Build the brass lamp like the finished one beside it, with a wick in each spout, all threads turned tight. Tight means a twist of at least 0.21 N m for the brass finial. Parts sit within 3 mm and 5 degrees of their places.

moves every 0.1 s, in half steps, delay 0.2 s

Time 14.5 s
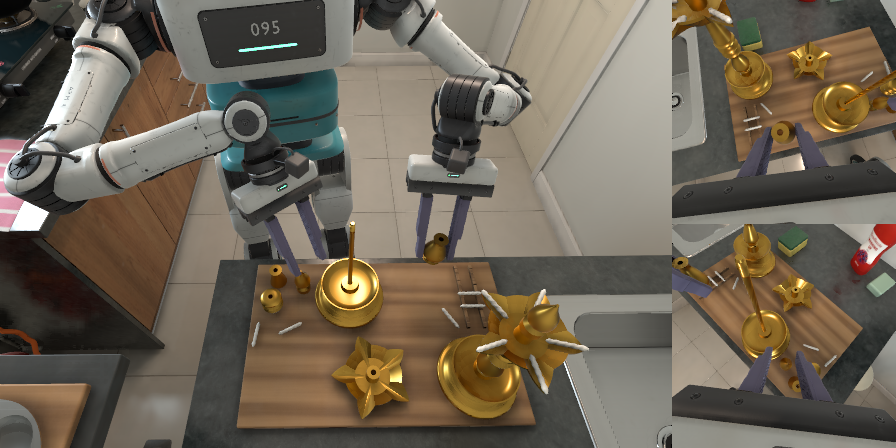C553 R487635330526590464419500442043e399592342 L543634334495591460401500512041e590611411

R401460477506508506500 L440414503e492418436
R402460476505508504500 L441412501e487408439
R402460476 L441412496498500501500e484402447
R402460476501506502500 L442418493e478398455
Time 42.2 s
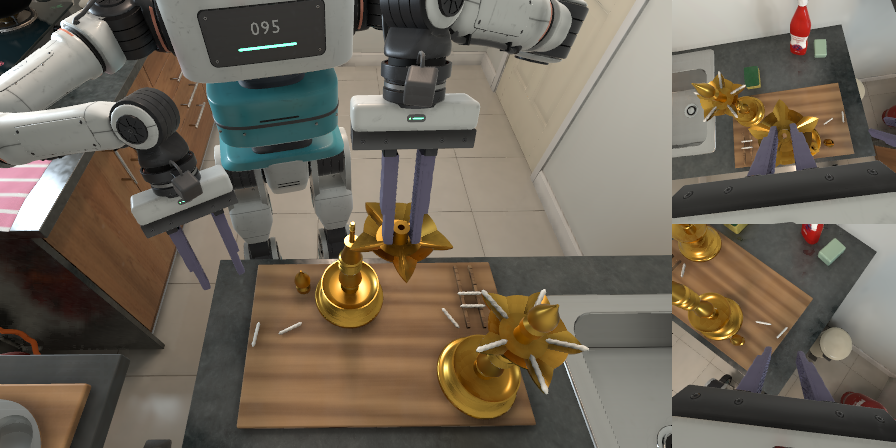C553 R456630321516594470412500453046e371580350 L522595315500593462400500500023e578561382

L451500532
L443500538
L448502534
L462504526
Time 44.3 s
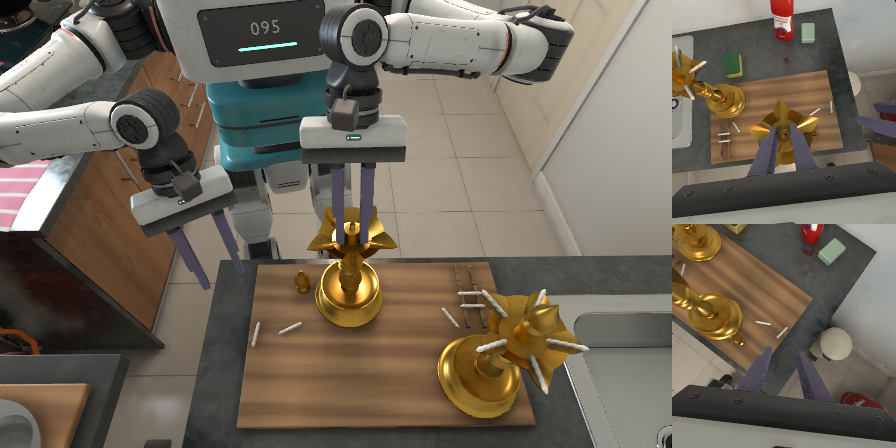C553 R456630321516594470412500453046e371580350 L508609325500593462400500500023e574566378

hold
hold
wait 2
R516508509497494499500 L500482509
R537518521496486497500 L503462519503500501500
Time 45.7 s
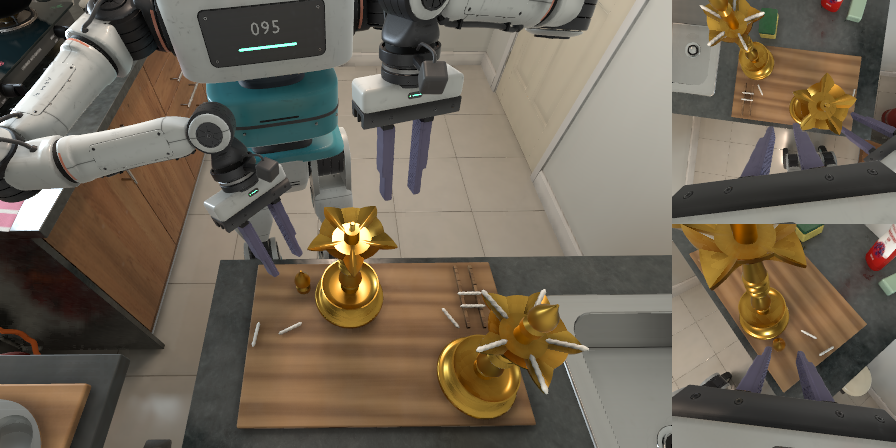C553 R480642334531590469431499428046e384588345 L529604341505598482405499469034e585556390

L584564508508442507500
R498500501500500500500 L583564505509442509500
L580566497510444510500
L575570486510446515500
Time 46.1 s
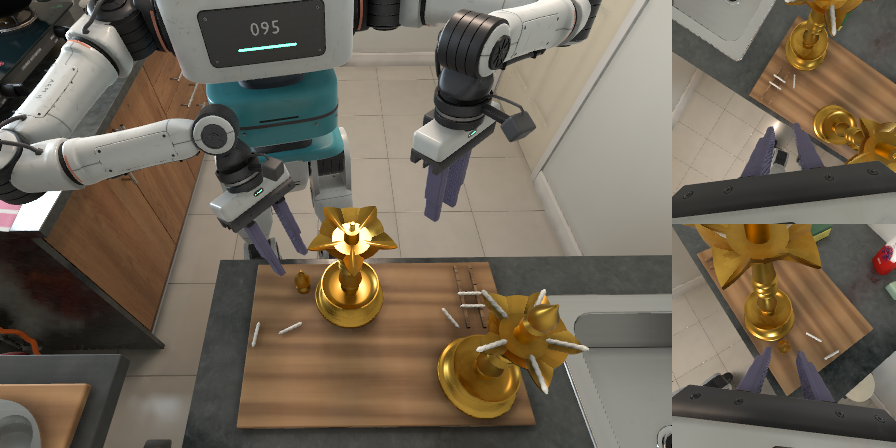C553 R481642335533590470432500426046e385589345 L548618344506600493429499430034e594564400

L565570473512448521500
L558570461512450525500
L548568446509454529500
L536566437507460533500
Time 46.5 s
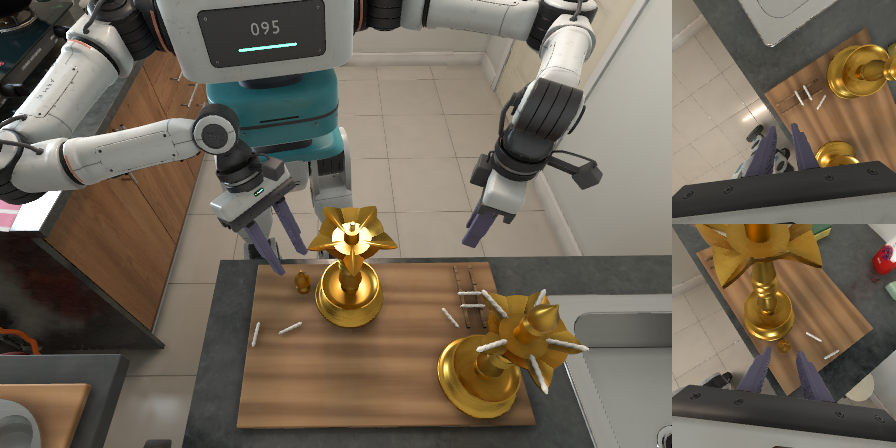C553 R481642335532590470432500426046e385589345 L564633339493600503463500407027e598571406

L526558431505468534500
L518550429502474533500
L507536443498482526500
L502522462497490515500
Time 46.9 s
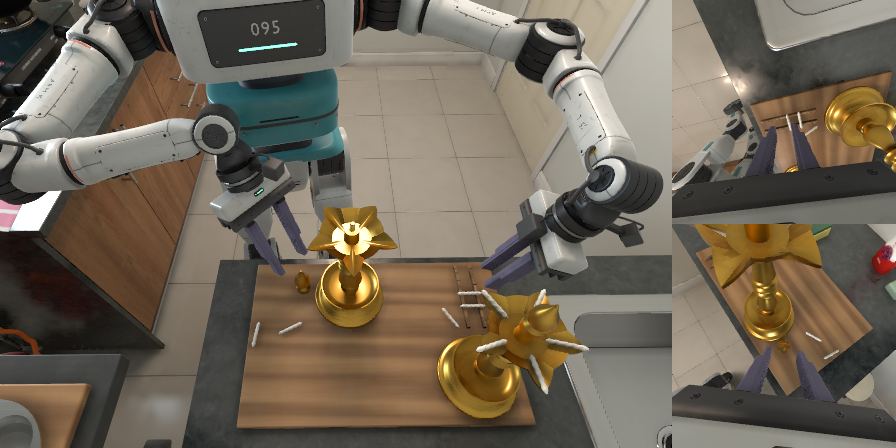C553 R481642335532590470432500427046e385589345 L572647326467594504492501400027e594579400

L500508479498496508500
hold
hold
hold
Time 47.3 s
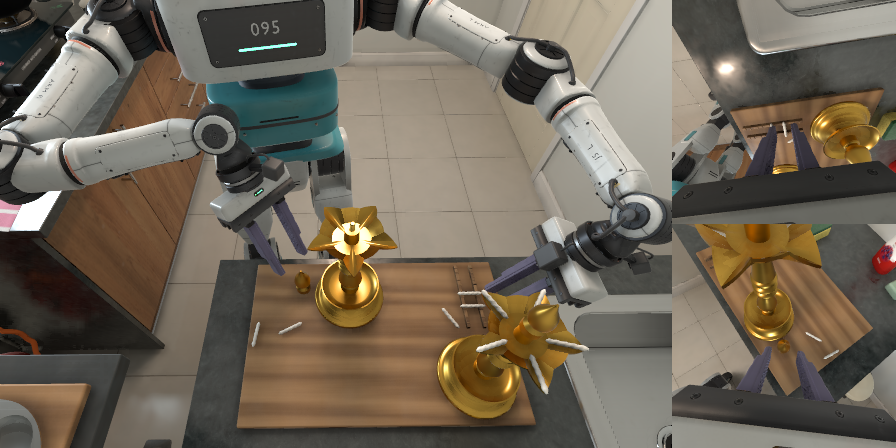C553 R481642335532590470432500427046e386589345 L573652319456590501499500400027e588584392

hold
hold
R506512494
R511528491
R516542487
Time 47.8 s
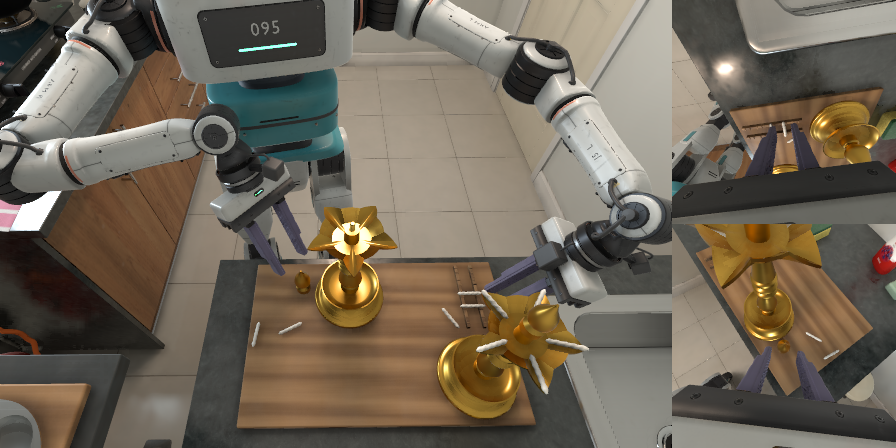C553 R481642335532590470432500427046e385589345 L572652319456590500499500400027e588584392

R518550483
R517546486e512516500
R512534489
R510524492
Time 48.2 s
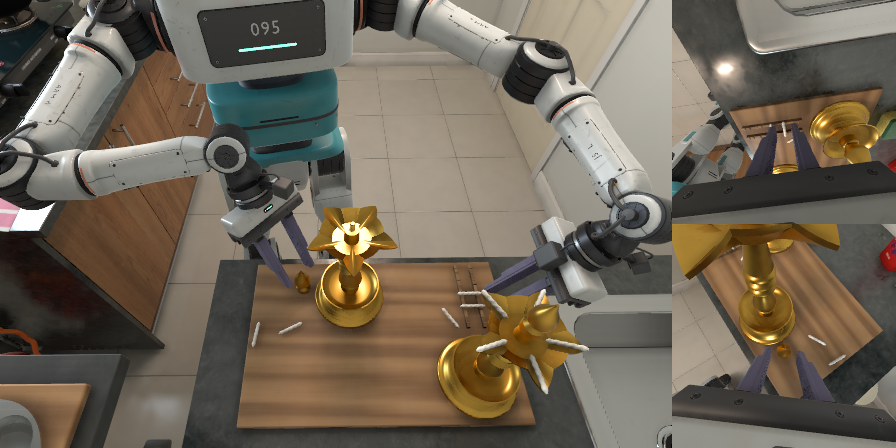C553 R484651332532590470432500427046e388594345 L572652319456590500499500400027e588584392

R506518494
hold
hold
R500500500500500500460
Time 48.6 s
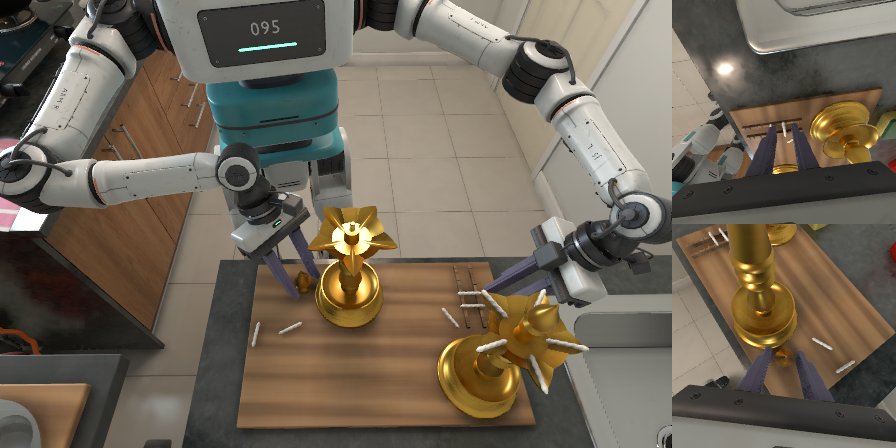C553 R487657330532590470432500427046e390596345 L572652319456590500499500400027e588584392

R500500500500500500460
R500500500500500500460
hold
R500500500500500500460
R500500500500500500490
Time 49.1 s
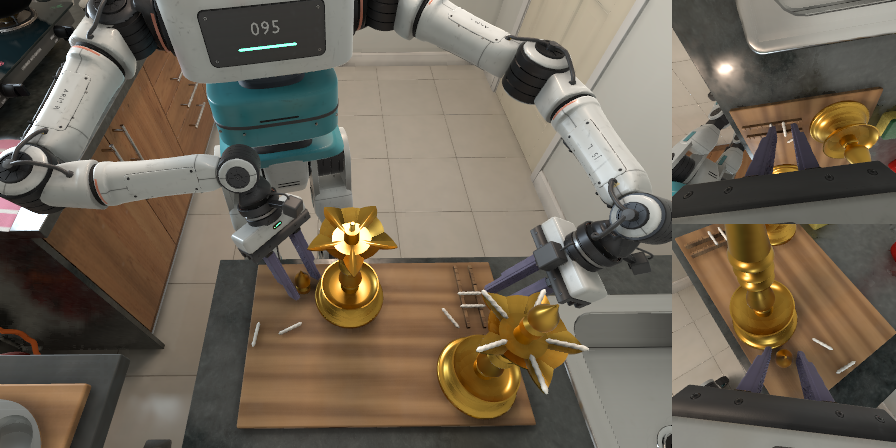C553 R487657330532590470432500427044e390596345 L572652319456590500499500400027e588584392

R500500500500500500490
R500500500500500500490
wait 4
R500480500
R497458502
R479436512
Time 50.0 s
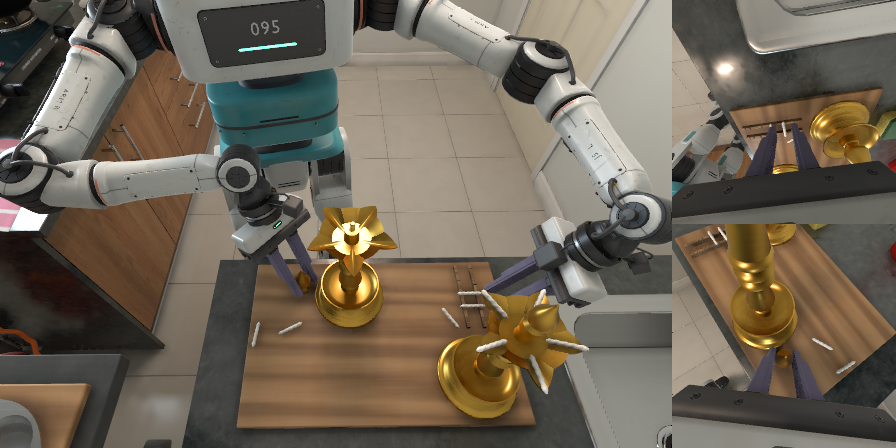C553 R487657330532590470432500427030e390596345 L572652319456590500499500400027e588584392

R464424522
R470412524
R483404519
R503400510e511442487 L500500500
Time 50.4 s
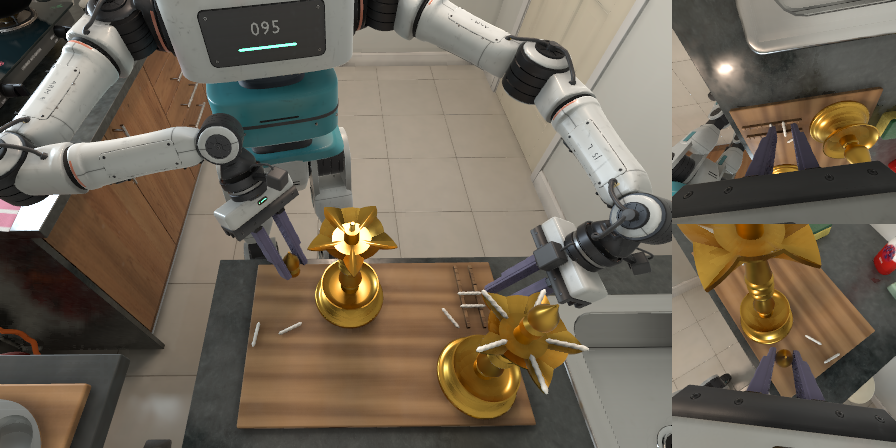C553 R482642333532590470432500427030e386590345 L572652319456590500499500400027e588584392

R518396504
R525394500
R527396499
R534402495
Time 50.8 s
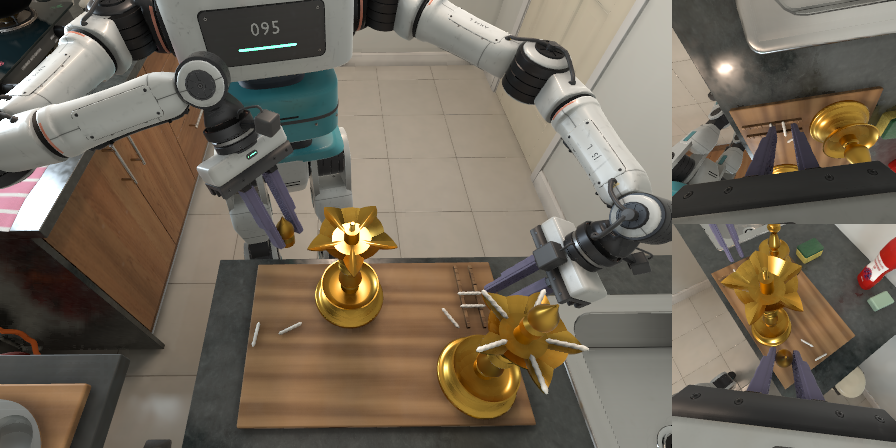C553 R483620335532590470432500426030e388578342 L572652319456590500499500400027e588584392

R545410491
R561432482
R570454477
R557476480
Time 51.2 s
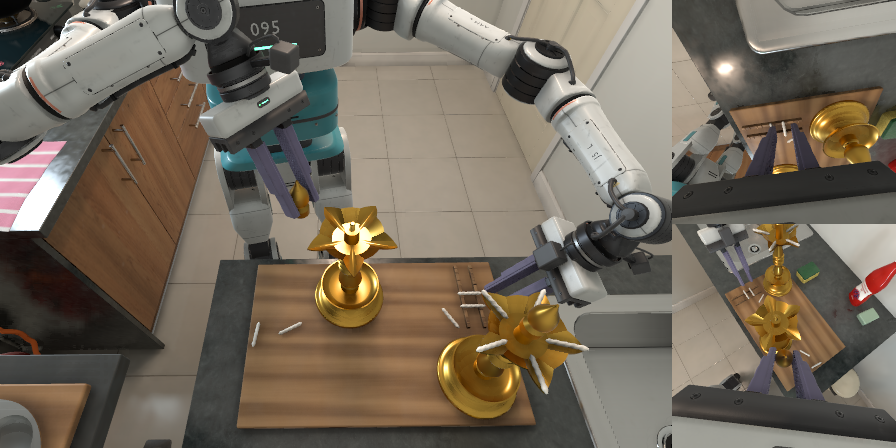C553 R492599334532590470432500426030e399566340 L572652319456590500499500400027e588584392

R538488486
R518496492
hold
hold
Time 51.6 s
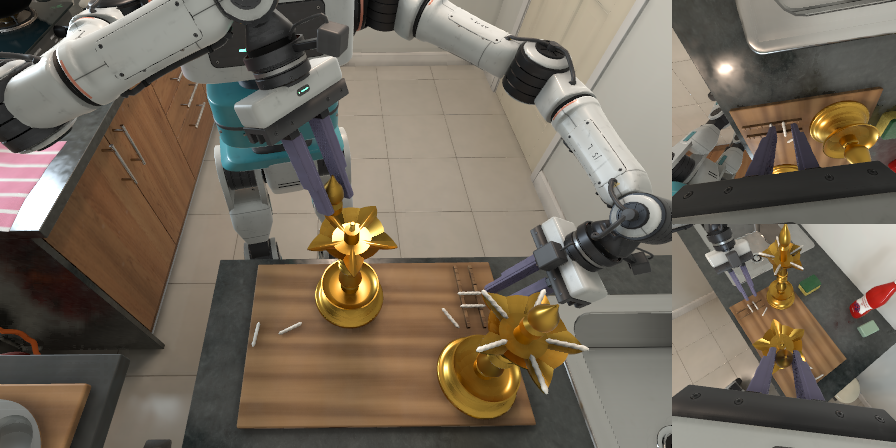C553 R503595330532590470432500426030e411561340 L572652319456590500499500400027e588584392

hold
hold
R511500491
R524502482
R531506481
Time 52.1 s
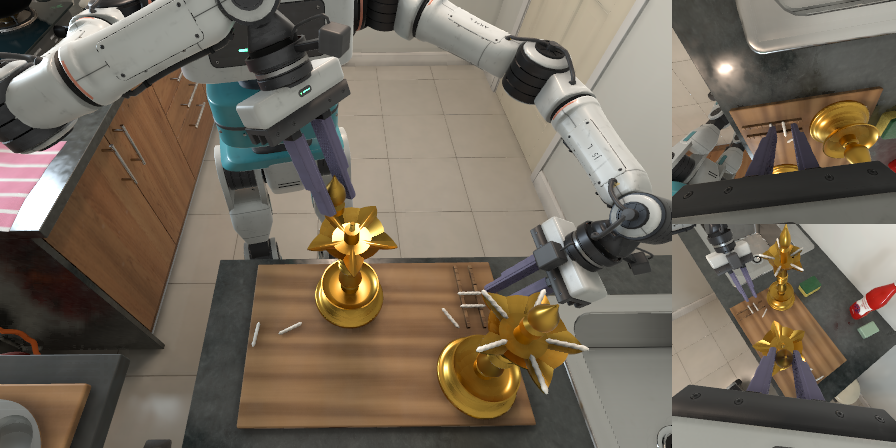C553 R503595330532590470432500426030e412561340 L572652319456590500499500400027e588584392

R527508483
R515510490
R503514498499500498504
R500514500
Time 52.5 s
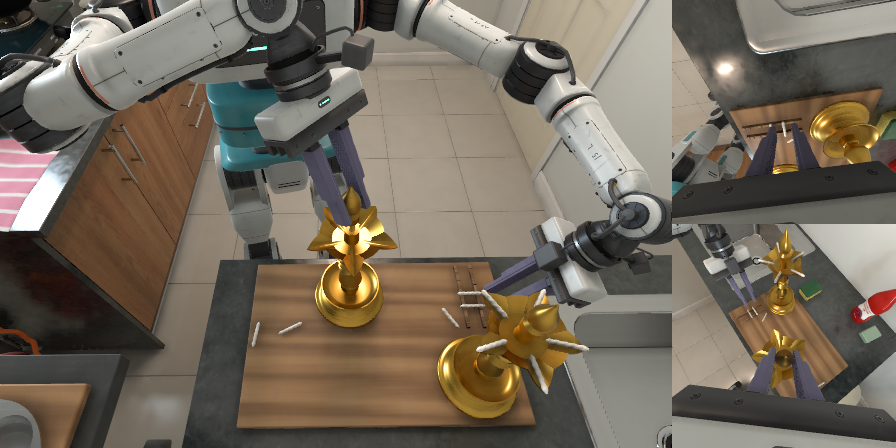C553 R509596326532590470432500427030e417561340 L572652319456590500499500400027e588584392

R498512501
hold
R500502500
hold
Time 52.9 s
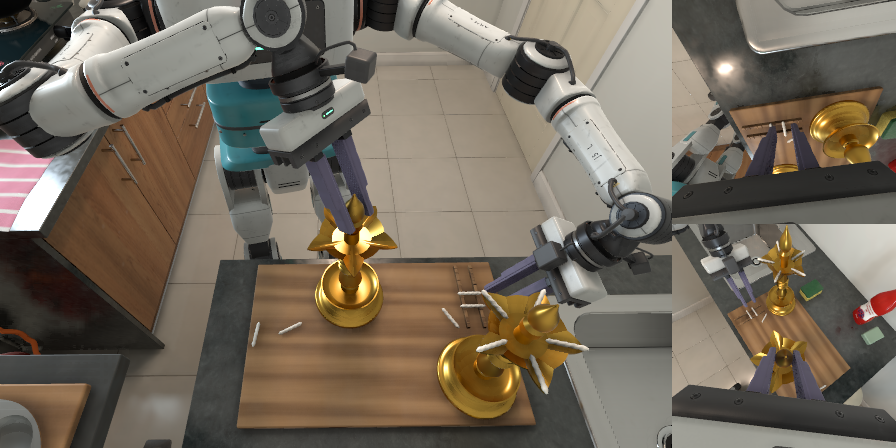C553 R509599326532590470432500426030e416563340 L572652319456590500499500400027e588584392

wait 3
R500500500
R500504500500500500510
R500504500500500500508
hold
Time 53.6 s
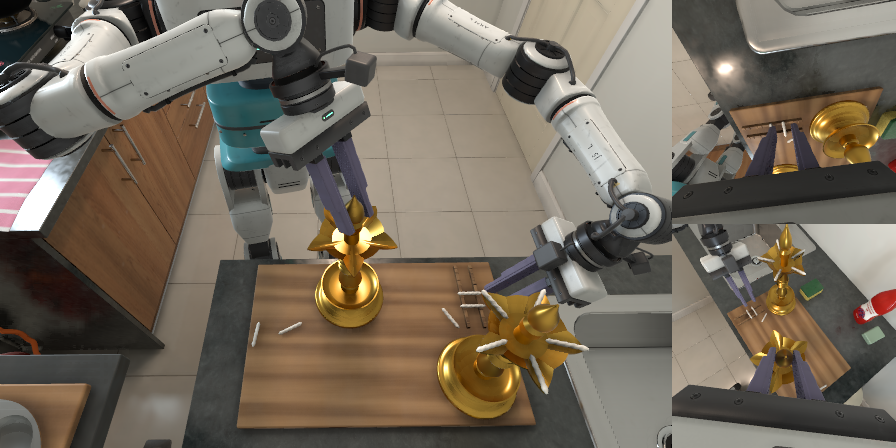C553 R509600326532590470432500427030e416563340 L572652319456590500499500400027e588584392

hold
hold
hold
hold
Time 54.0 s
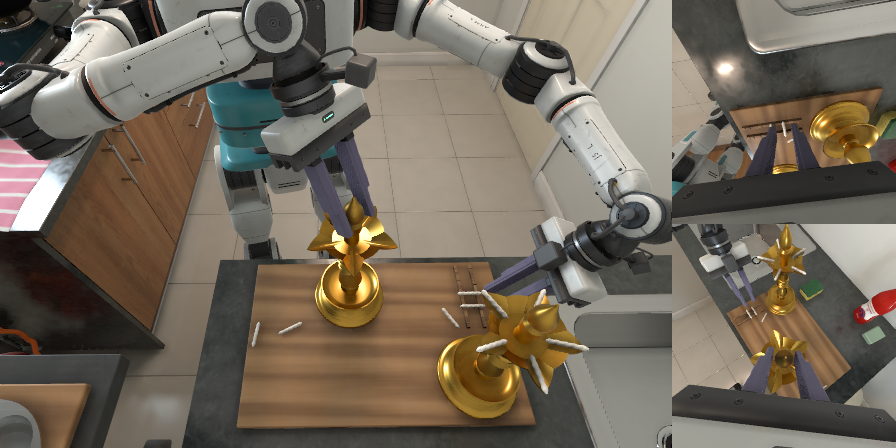C553 R509600325532590470432500427038e416563340 L572652319456590500499500400027e588584392

hold
R500500500504496503500
R499500503507494508500
R499502503509490513500
R499502503514486517500
R499502503516484521500
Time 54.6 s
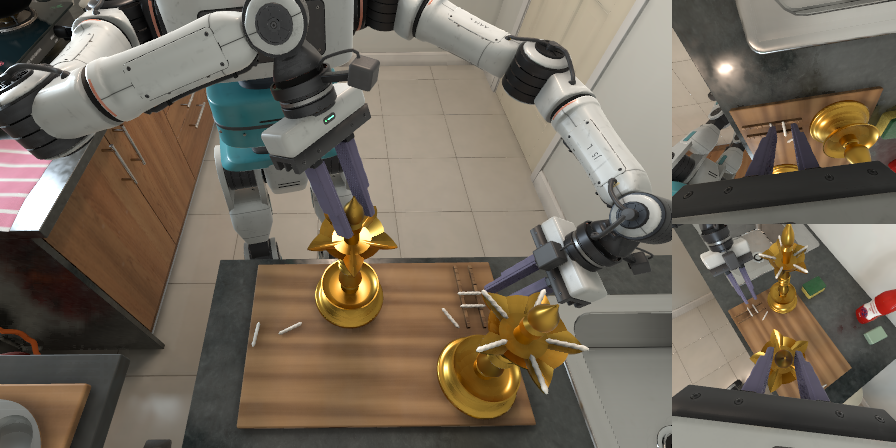C553 R509600326531591473434500425038e417563340 L572652319456590500499500400027e588584392

R499502503514482522500
R498500501514482522500
R497500502514484522500
R497500504512484521500e545476519
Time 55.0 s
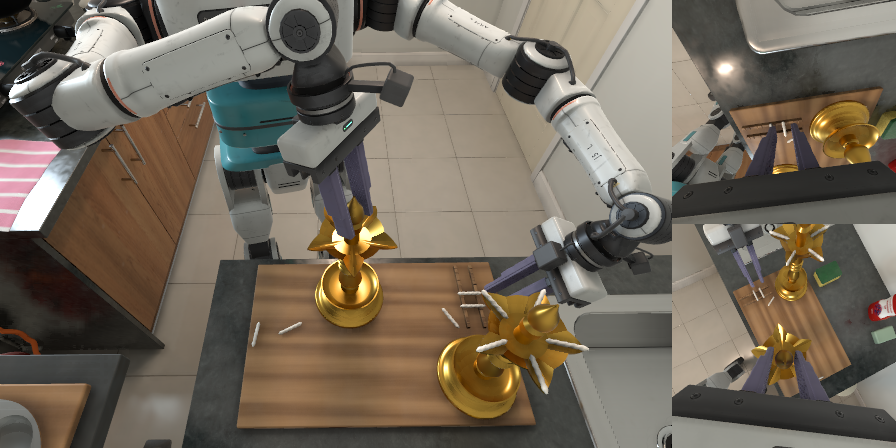C553 R509601326519597487444500417038e426560342 L572652319456590500499500400027e588584392

R497500502510486517500e540468519
R497498499507490512500
R497498499503486510500e521482513
R500500500500454504500
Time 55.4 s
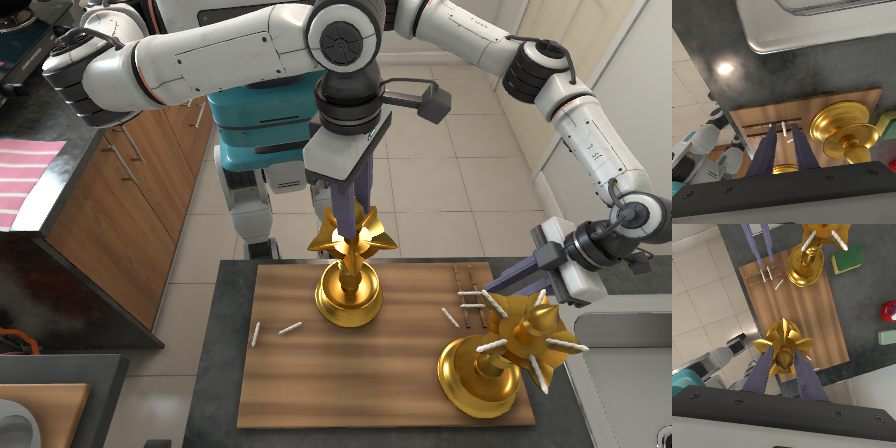C553 R508601327504600498454500411038e436555346 L572652319456590500499500400027e588584392

R502500499500418500500
R500502500500400500500
R500500500500396500500e498494501
R500500500500396500500e497484504
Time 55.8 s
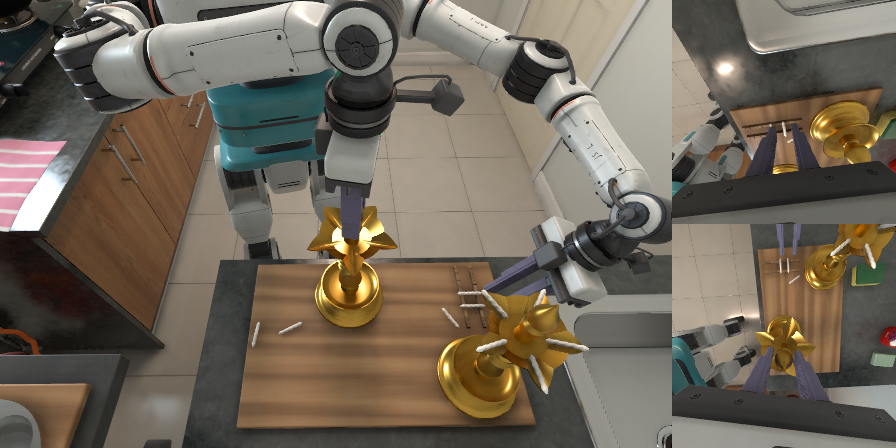C553 R508601327500600500488500401038e439553348 L572652319456590500499500400027e588584392

R500500500500398500500
R500500500500398500500
R500500500500396500500
R500500500500396500500
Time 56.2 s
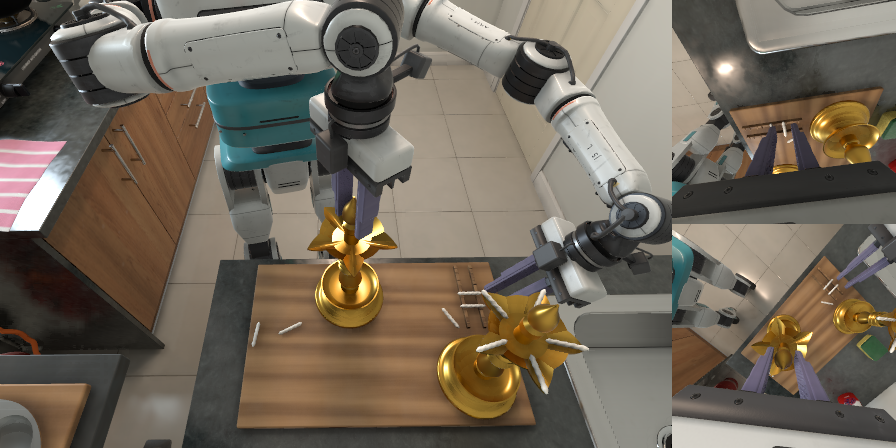C553 R508601327500600500562500422038e438552348 L572652319456590500499500400027e588584392

R500500500500396500500
R500500500500398500500
R500500500500398500500
R500500500500396500500e499486503
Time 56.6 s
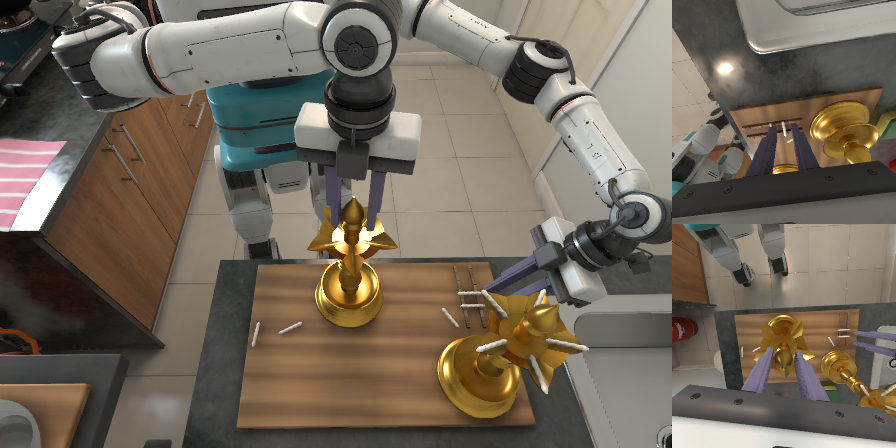C553 R508601327500600500599500490038e438553348 L572652319456590500499500400027e588584392

R500500500498396501486
R499498498498398501500
R500500500501406502500
R500500500500444500500
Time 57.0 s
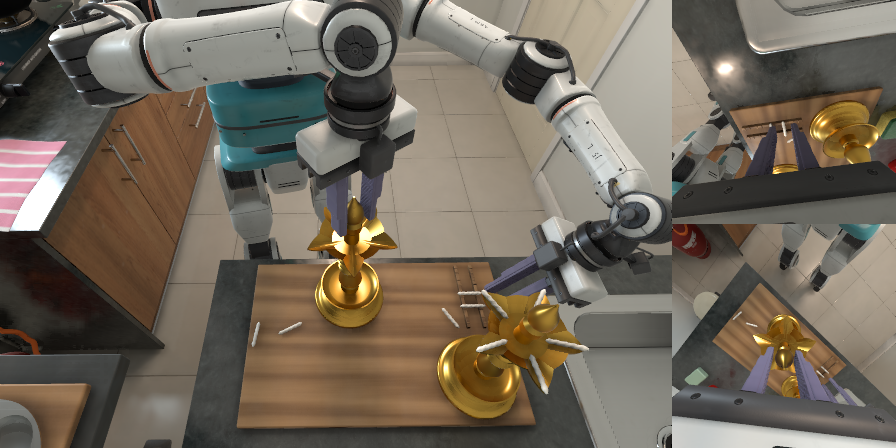C553 R508601327500600500577500563038e438551348 L572652319456590500499500400027e588584392

R500500500500490500500
R499500498500546500500
R499500498500588500500
R500500500500606500493
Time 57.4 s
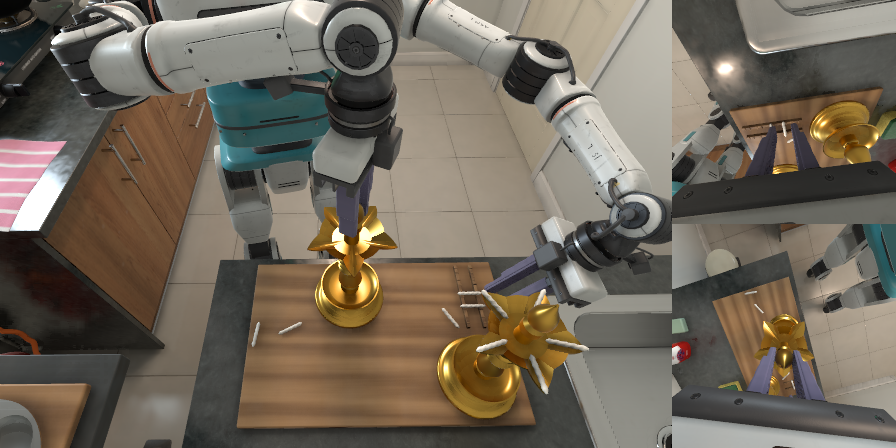C553 R508601327500600500544500590030e439552348 L572652319456590500499500400027e588584392

R500500500500608500504
R500500500500608500500
R500502500500608500500
R500502500500608500500
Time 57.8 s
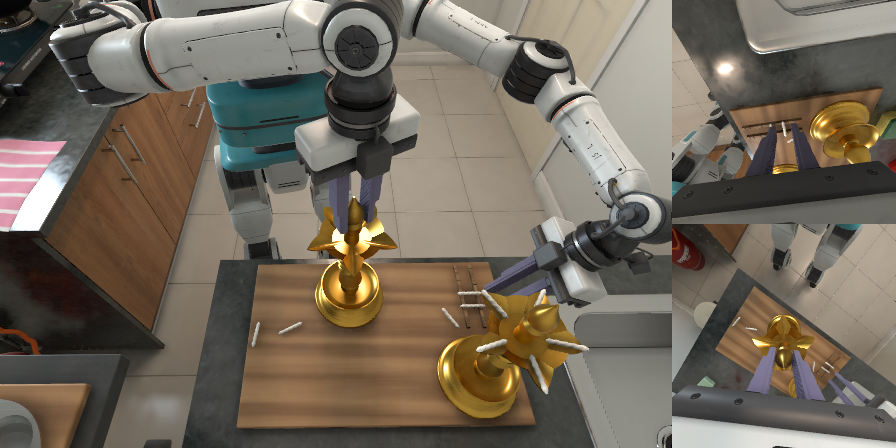C553 R508601326500600500593500536030e438551348 L572652319456590500499500400027e588584392

R500502500500608500500
R503502501500610500500
R503502501500610500500
R503502501500608500500
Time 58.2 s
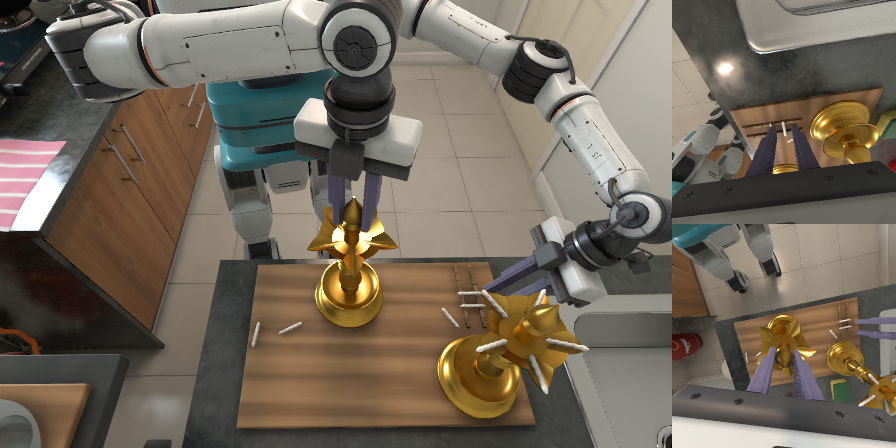C553 R508601327500600500590500455030e438550348 L572652319456590500499500400027e588584392

R503502501500608500500e498486505
R503502498500608500500
R503502498500608500500
R503502498499608498500
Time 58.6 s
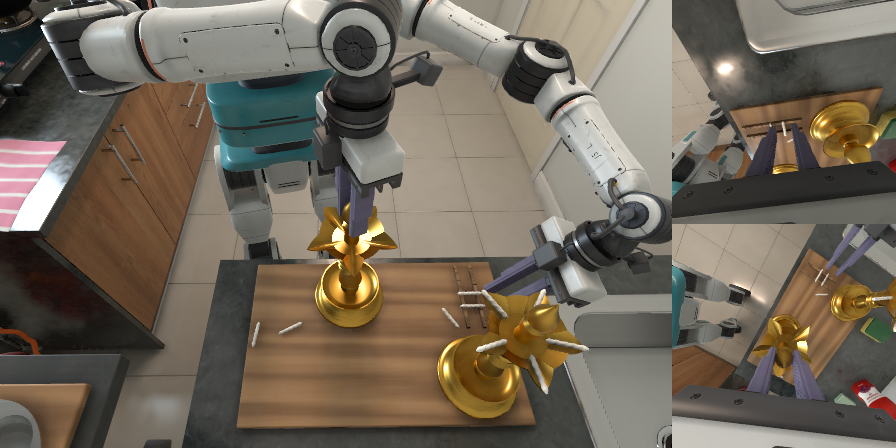C553 R508601327500600500527500404030e438548349 L572652319456590500499500400027e588584392

R503502498499610498500
R503502498500610500500
R503502496498608501500
R503502496497608499500
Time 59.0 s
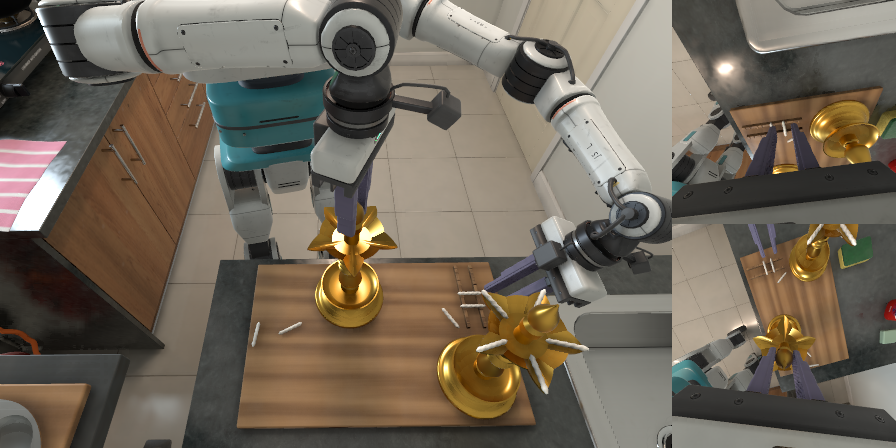C553 R508601327500600500447500415030e437546350 L572651319456590500499500400027e588584392

R503502496497608499500
R503502496500610500500
R503502496500610500500
R502502495500608500500
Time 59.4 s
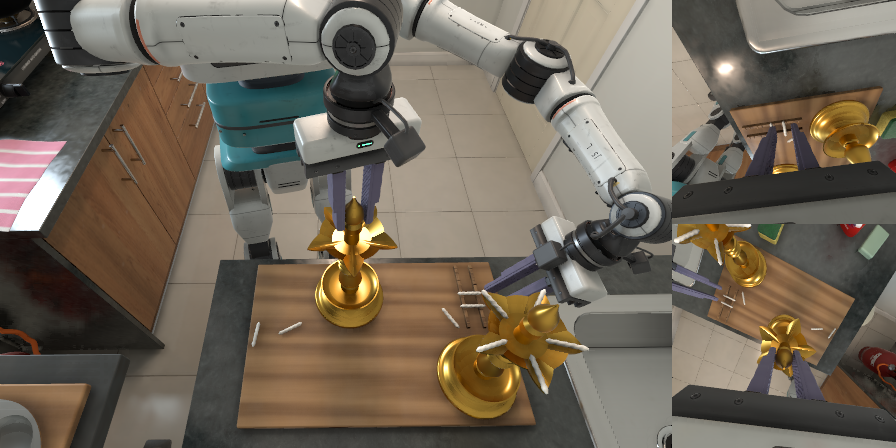C553 R508601327500600500402500482030e437544351 L572651319456590500499500400027e588584392

R500502496498608501500
R500502496498610501500
R500502496500608500510
R500502496500608500508e502480512
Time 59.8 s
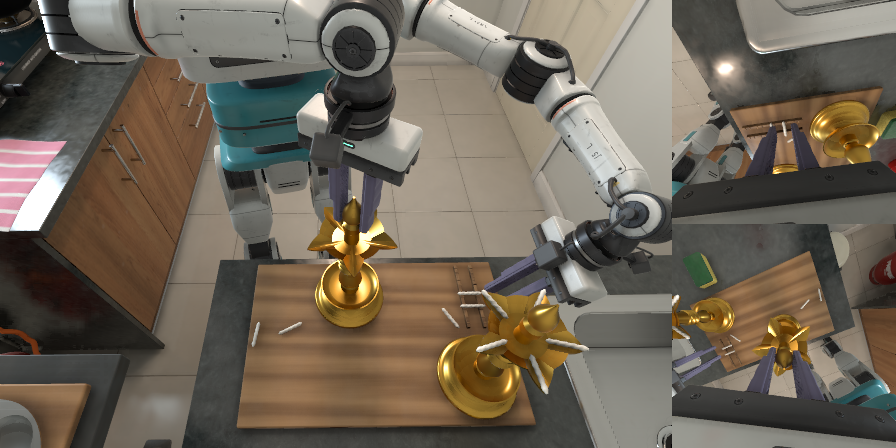C553 R508601327500600500420500560030e438541352 L572651319456590500499500400027e588584392

R498502497498602501500
R500500500498562501500
R501498502500520500500
hold
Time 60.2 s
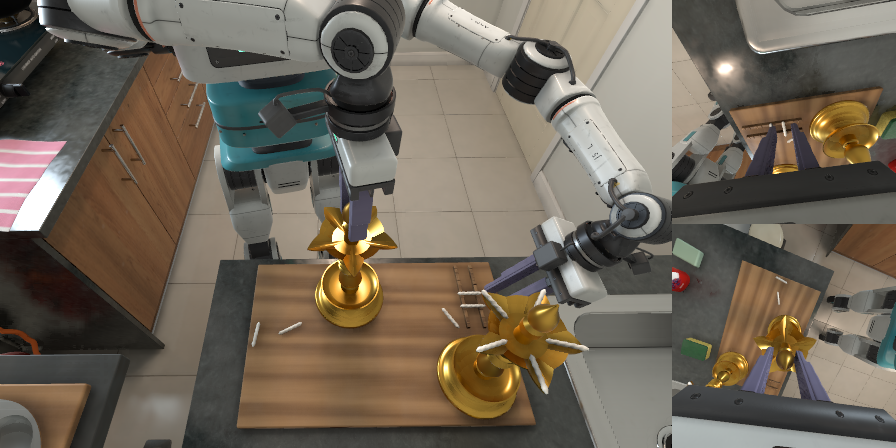C553 R508601326500600500489500599038e438537354 L572652319456590500499500400027e588584392

R500500500500500500500
hold
hold
R500500500500456500500
R500500500500414500500
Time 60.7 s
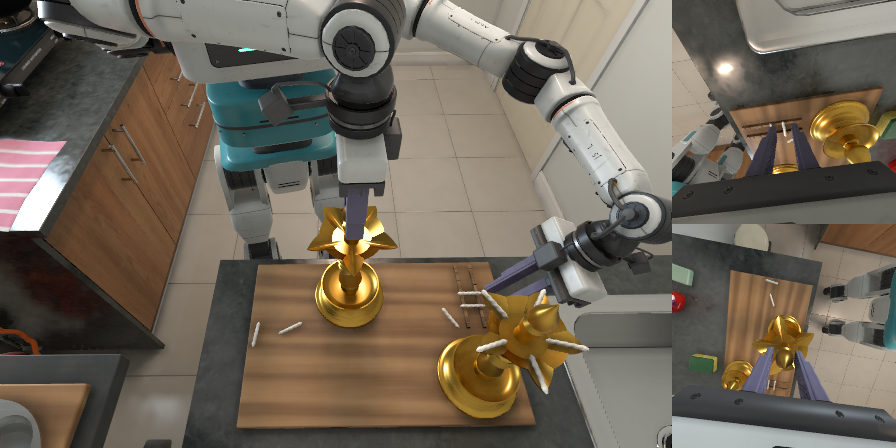C553 R508601327500600500498500600038e438537354 L572652319456590500499500400027e588584392

R499500498500400500500
R500500500500398500500
R500500500500398500500
R500502500501398502500
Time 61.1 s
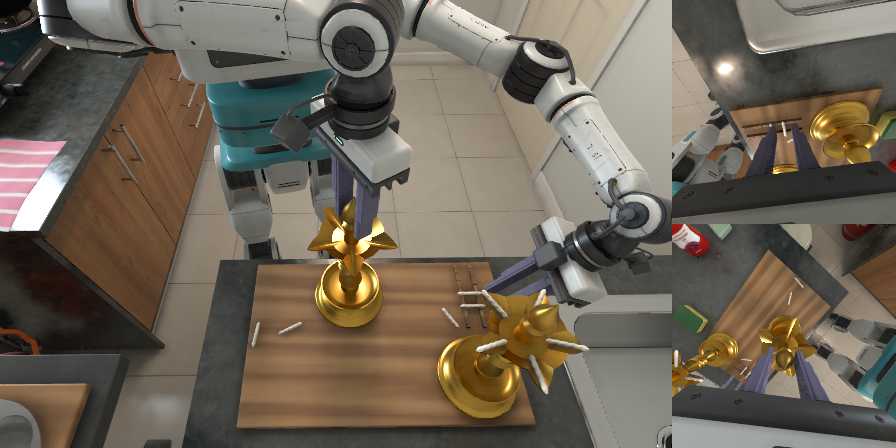C553 R508601327500600500441500581038e438539353 L572652319456590500499500400027e588584392

R500500500501400502500
R500500500500400500500
R500500500500398500500
R500500500500398500500
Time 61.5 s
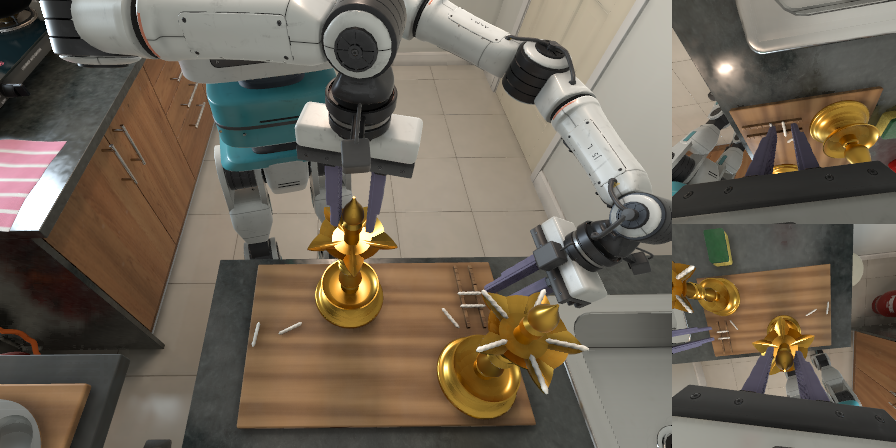C553 R508601327500600500401500516038e438542352 L572652319456590500499500400027e588584392

R501500502500398500500
R500500500500398500500
R499500498500398500500
R500500500500400500500
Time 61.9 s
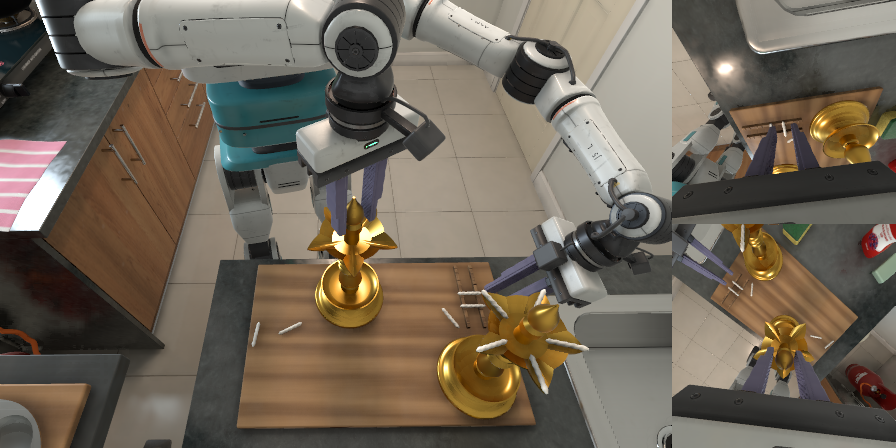C553 R508601327500600500419500442038e438545350 L572652319456590500499500400027e588584392

R500502500500400500500
R500500500500398500500
R500500500500398500500
R500500500500398500500
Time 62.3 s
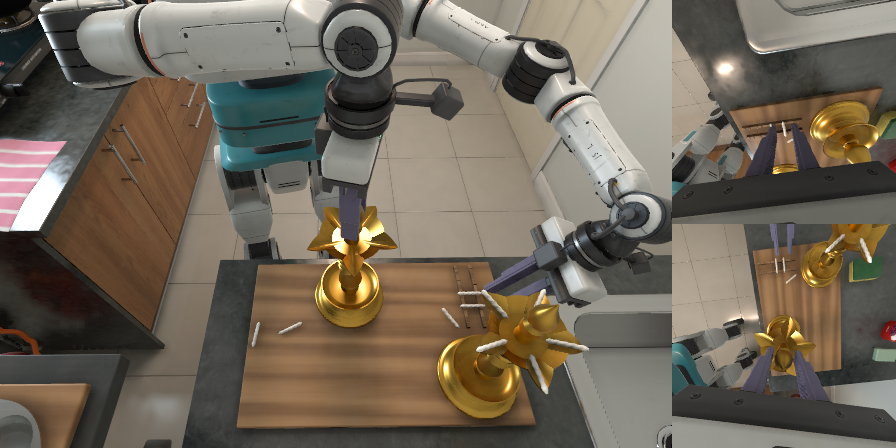C553 R508601327500600500483500401038e438547349 L572652319456590500499500400027e588584392

R500500500501398502500
R500500500501400502500
R500500500500400500500
R500500500500398500500
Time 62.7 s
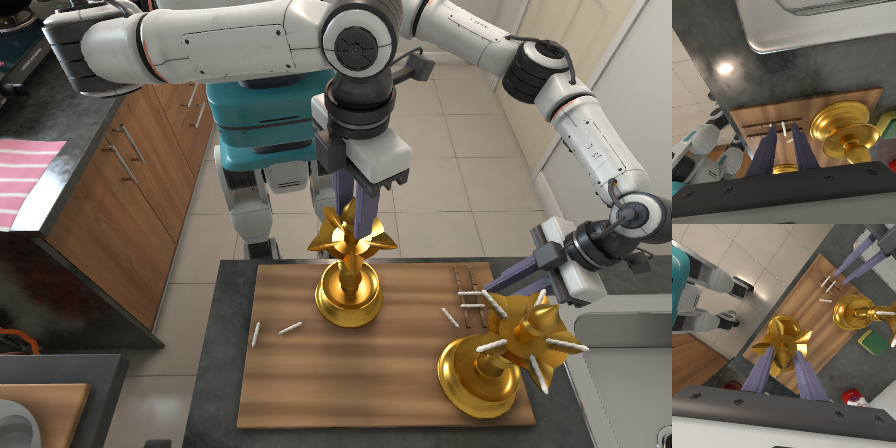C553 R508601327500600500557500418038e438549349 L572652319456590500499500400027e588584392

R500500500500398500500
R500500500500398500500
R500500500500398500500
R500500500501400502500
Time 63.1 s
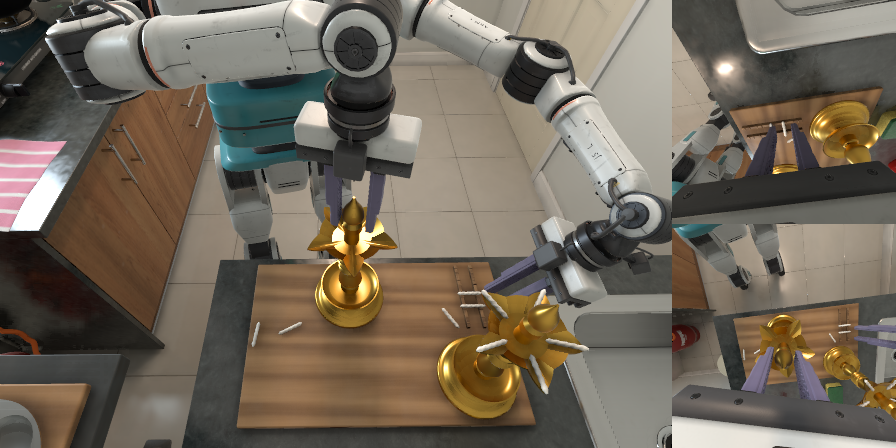C553 R508601327500600500598500482038e438550348 L572652319456590500499500400027e588584392

R500500500501400502500
R500500500500398500486
R500500500500398500500
R500500500500406500500
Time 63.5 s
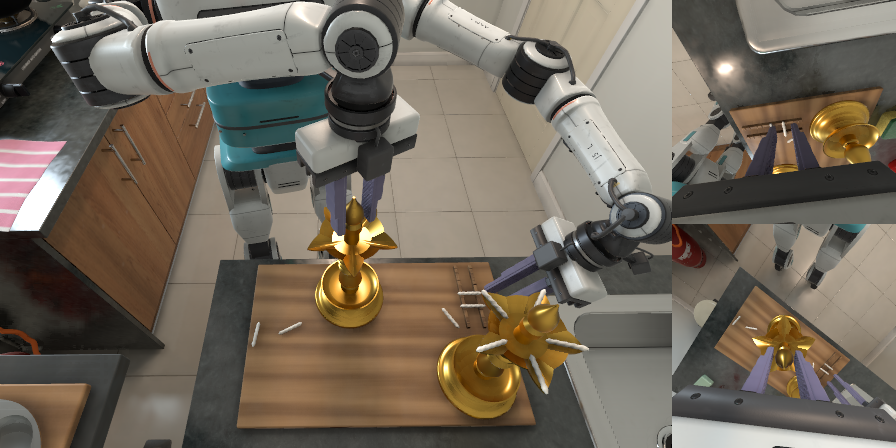C553 R508601327500600500583500556038e439552348 L572652319456590500499500400027e588584392

R500500500498444501500
R499502498498492501500
R499502498500544500493
R499502498500584500504
